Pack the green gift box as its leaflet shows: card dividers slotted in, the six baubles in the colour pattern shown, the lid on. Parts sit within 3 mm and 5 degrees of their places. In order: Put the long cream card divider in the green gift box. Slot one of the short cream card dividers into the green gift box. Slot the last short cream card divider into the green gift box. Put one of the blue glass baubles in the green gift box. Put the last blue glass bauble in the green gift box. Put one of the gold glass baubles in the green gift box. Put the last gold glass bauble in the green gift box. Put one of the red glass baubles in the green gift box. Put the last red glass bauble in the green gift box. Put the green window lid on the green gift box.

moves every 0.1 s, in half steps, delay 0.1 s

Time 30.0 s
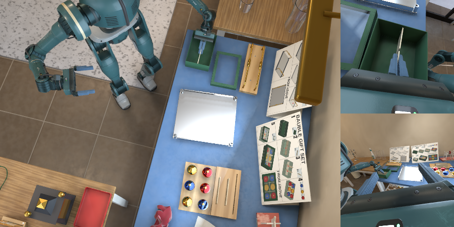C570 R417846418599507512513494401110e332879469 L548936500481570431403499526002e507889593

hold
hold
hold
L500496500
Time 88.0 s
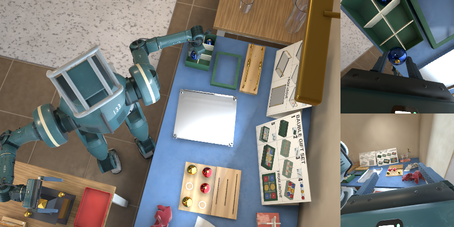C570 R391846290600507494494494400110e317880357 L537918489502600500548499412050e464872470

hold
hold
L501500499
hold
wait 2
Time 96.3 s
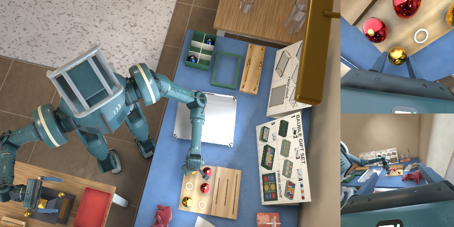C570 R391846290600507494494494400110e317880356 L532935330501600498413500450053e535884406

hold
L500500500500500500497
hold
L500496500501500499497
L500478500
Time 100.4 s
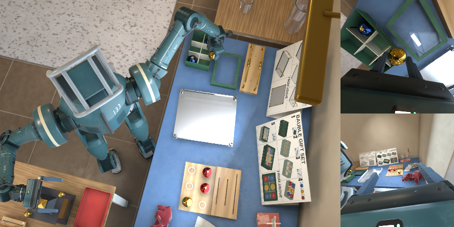C570 R391846290600507494494494400110e317879357 L562915491502600500540499409050e518803470

L474516561501484501500
L485520535501490499500
hold
L500502503
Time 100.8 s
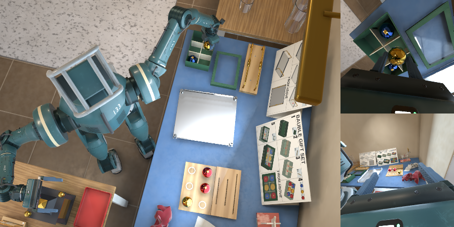C570 R391846290600507494494494400110e317880357 L557919503502600500550499413050e514809474

hold
hold
hold
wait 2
L501522499499500501500
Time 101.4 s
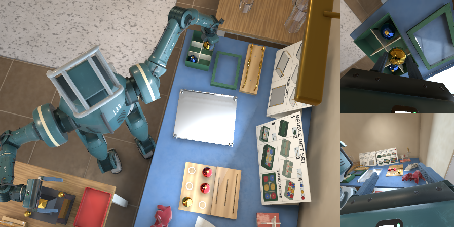C570 R391846290600507494494494400110e317880357 L557918503502600501550499413050e514808474

L502544496497500503500
L503550494497500503500
L501542499
L501524499
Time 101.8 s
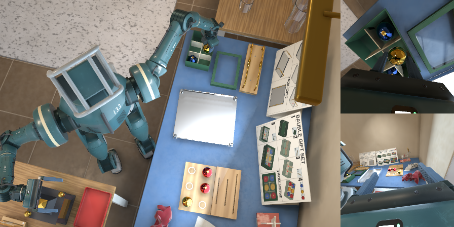C570 R391846290600507494494494400110e317880357 L558928503500600499550499414050e517817474

hold
L500500500
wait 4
Le490504507
Le475510514
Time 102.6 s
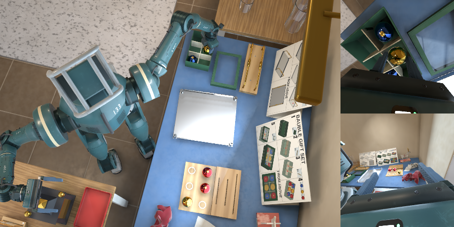C570 R391846290600507494494494400110e317880357 L558929503501600499550499413050e516818475

Le469518520
Le466520520
L500500500e462526521
Le461530519
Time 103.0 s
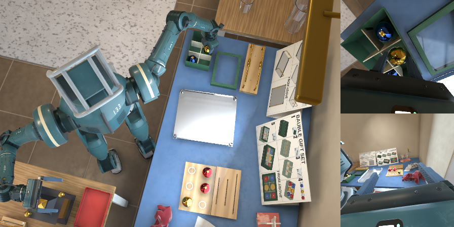C570 R391846290600507494494494400110e317879357 L558929503501600499550499413050e509822479

Le464532517
L500500500e467532514
Le480520507
hold
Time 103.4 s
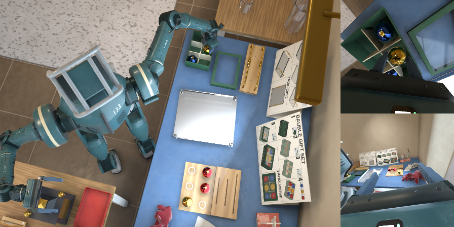C570 R391846290600507494494494400110e317879357 L558929503501600499550499414050e502828482

hold
hold
hold
L500512500501502501500
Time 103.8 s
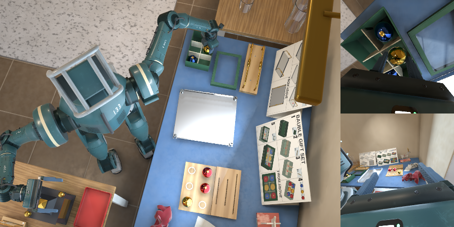C570 R391846290600507494494494400110e317880357 L558929503501600499550499414050e502828482

L499522499503502503500
L500526497
L500526500
L500526500500502500500
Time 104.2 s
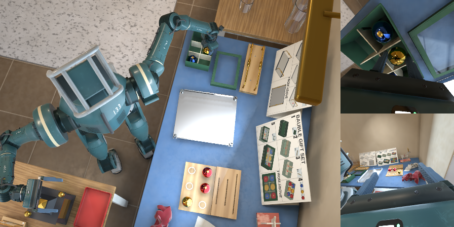C570 R391846290600507494494494400110e317880357 L558934502499600500550500413050e504831481

L500522500
L501512501
L500504500500500500503
hold
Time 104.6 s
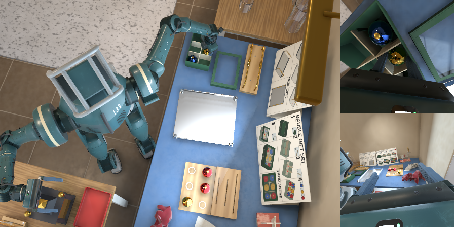C570 R391846290600507494494494400110e317880357 L558937502499600500549500413053e505834481

L500498500
L500488500
L500478500
L500472500
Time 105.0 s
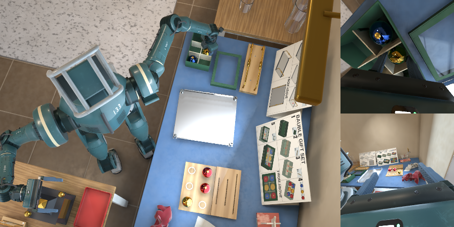C570 R391846290600507494494494400110e317880357 L558935502499600500549500413053e504832481

L500468500
L499460499
L500450500
L500452500
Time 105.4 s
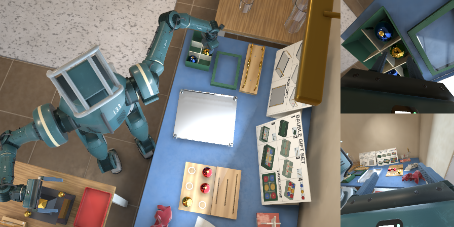C570 R391846290600507494494494400110e317880357 L558926502499600500549500413053e503825481

L500462500
L500480500e489492502
Le496500501
hold
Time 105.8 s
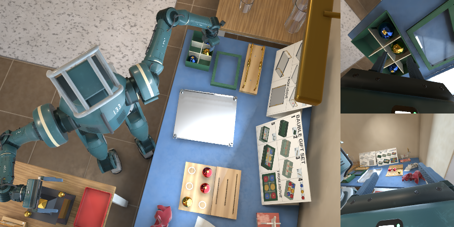C570 R391846290600507494494494400110e317880357 L558921502499600500549500413053e501821482

hold
hold
L511500474500504500506
L524500446500510500500
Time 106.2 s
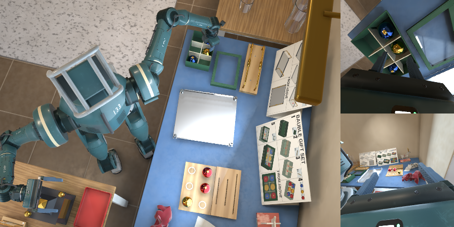C570 R391846290600507494494494400110e317880357 L559921500499600500548500412056e502821481

L535500423500514500500e530486489
L542500409500518500500e536490486
L543502402500518500500
L543502399500518500500
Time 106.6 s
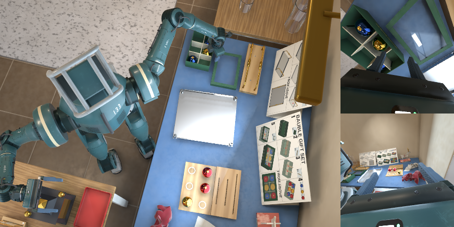C570 R391846290600507494494494400110e317880357 L567921482499600500537501407059e510818478

L541500399500520500500
L536500397500520500500e545498475
L534502397499520499500
L532502395497520500500
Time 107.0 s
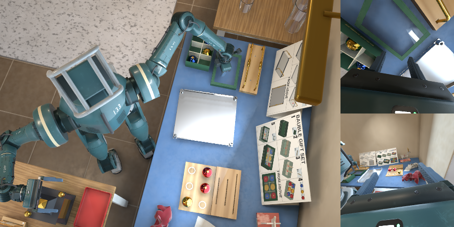C570 R391846290600507494494494400110e317880357 L574921462500600501524501403059e518816474

L528500394499522501500
L525500394500522500500e543508470
L520500393500522500500e544518468
L518500392499522499500e543520467
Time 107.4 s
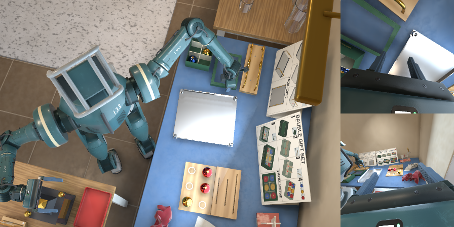C570 R391846290600507494494494400110e317880357 L581921436500600500506500400059e530818465

L513502392499522499500
L508502393500522500500
L506500393500522500500
L501500391499522499500
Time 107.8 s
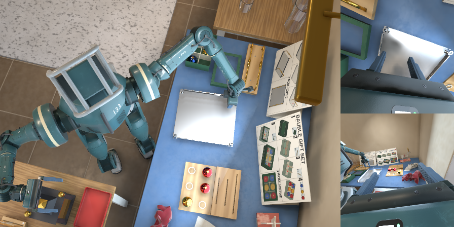C570 R391846290600507494494494400110e317879357 L583921413500600500489500401059e540822456

L496500391500522500500
L491502392500522500500
L487502393499522499500
L483500391499522499500
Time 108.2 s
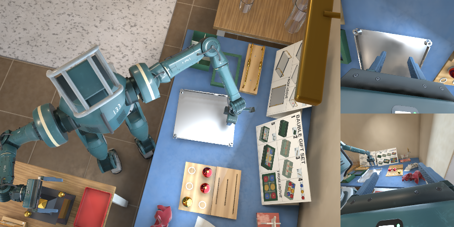C570 R391846290600507494494494400110e317879357 L581921389501600500473500404059e548828445

L479500393500524500500
L474500394500524500500
L469500396499522501500
L466500396497522500500
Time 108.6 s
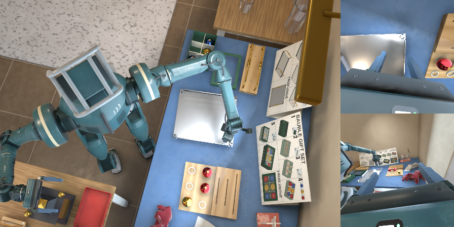C570 R391846290600507494494494400110e317879357 L575921366500600500457500410059e553834431

L460500399499522499500
L457500399500522500500e514520420
L451500401500522500500
L450500403500522500500
